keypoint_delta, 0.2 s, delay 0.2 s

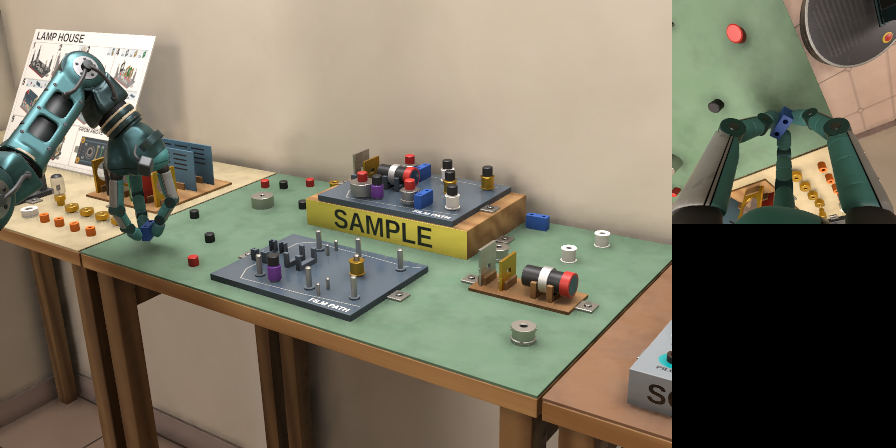R -320 440 1228, 0 100 0, -99 0 14, 18, tips 0 -16 154, 15 9 154, -15 9 153. Base. Camera 480, -2 35 94, 100 6 0

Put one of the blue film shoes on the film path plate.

R596479475486500498517500502t500514493i493496497m508495496
